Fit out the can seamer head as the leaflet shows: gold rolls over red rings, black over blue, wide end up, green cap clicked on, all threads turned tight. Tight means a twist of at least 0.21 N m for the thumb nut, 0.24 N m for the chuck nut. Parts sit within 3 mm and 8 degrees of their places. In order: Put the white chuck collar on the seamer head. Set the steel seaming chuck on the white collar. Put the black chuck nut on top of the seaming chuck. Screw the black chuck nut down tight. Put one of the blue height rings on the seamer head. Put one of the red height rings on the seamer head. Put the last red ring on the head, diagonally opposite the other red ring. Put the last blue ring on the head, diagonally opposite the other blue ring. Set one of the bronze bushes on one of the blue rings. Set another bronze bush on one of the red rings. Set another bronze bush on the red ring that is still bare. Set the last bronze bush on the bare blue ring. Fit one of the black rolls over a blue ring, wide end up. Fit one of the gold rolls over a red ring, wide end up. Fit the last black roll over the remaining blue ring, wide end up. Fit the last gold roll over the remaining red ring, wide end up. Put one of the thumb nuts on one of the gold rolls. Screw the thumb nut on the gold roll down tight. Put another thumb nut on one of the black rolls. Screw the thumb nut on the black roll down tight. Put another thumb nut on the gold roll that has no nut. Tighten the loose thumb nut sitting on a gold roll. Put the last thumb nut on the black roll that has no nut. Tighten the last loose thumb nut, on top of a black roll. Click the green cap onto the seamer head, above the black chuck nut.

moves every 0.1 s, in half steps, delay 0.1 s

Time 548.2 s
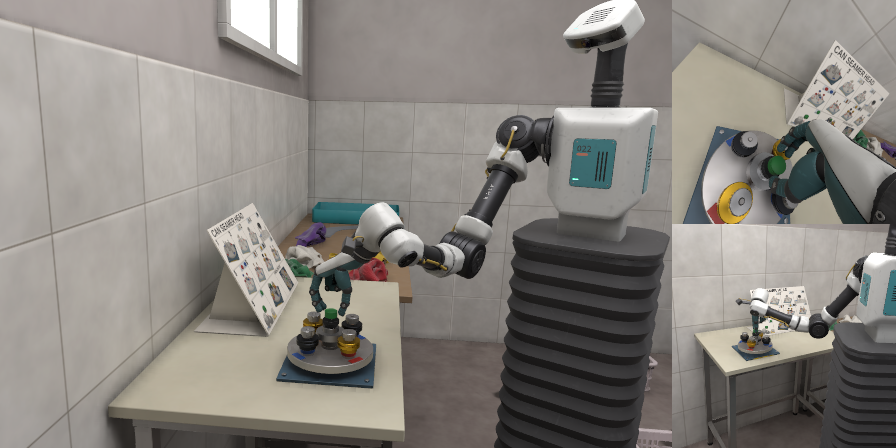C511 R500598513500600501414500551036t515521625i524572626m506572625r490541566l478539558e579576550

R502456501t500488500i500512500m500512500l500500501
R502436501
R502430501498500499500
R504436501
R504454500
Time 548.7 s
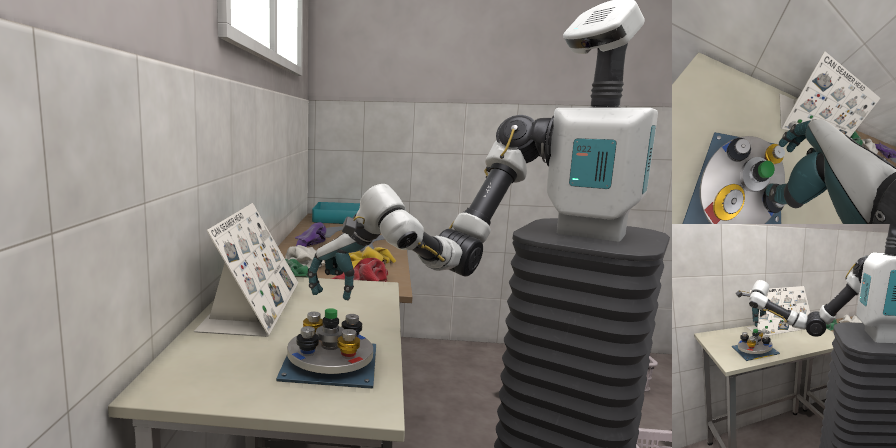C511 R500587513500600500414500551058t515510625i524584626m506584625r490540566l479539560e576573548

R503470499
R503484499
hold
R504496501
hold
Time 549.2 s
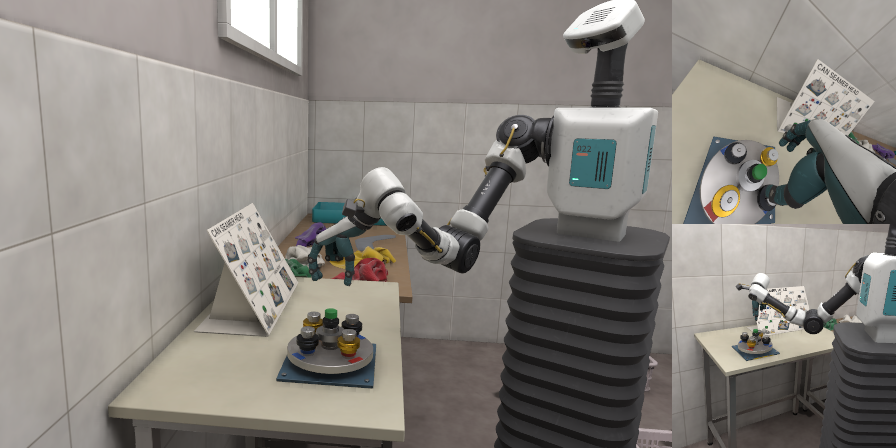C511 R500580513500600500414500551060t515510625i524584626m506584625r490540566l479539560e574571546

hold
hold
hold
hold
hold
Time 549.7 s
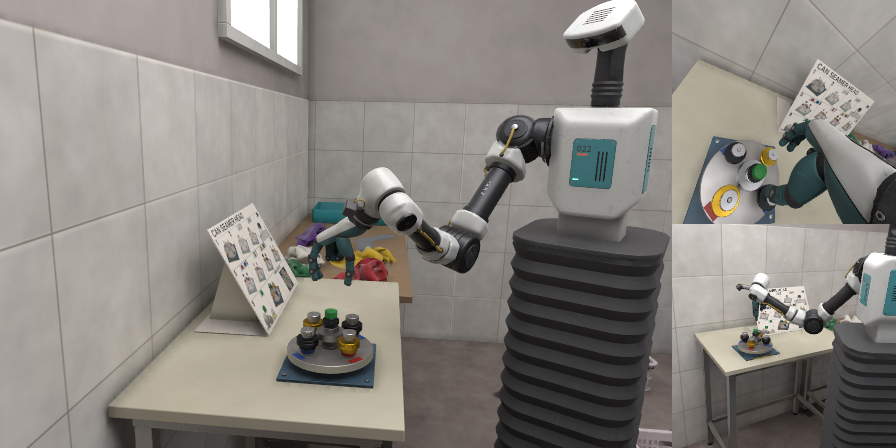C511 R500580513500600500414500551060t515510625i524584626m506584625r490540566l479539560e574571546

hold
hold
hold
hold
hold
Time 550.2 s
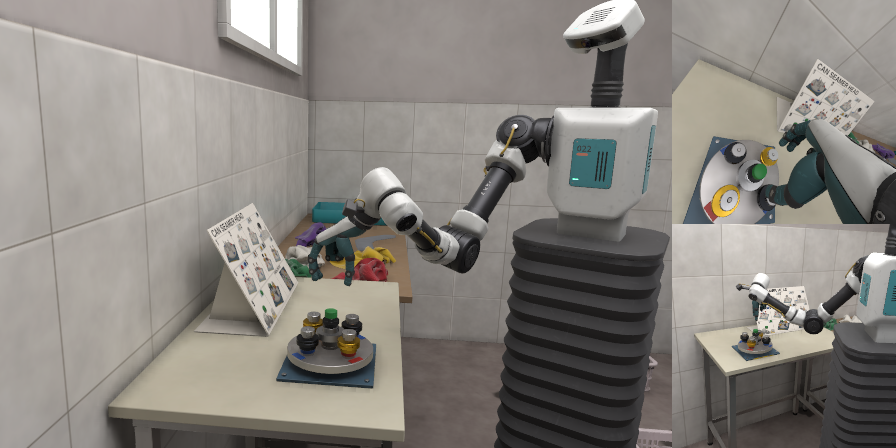C511 R500580513500600500414500551060t515510625i524584626m506584625r490540566l479539560e574571546

done
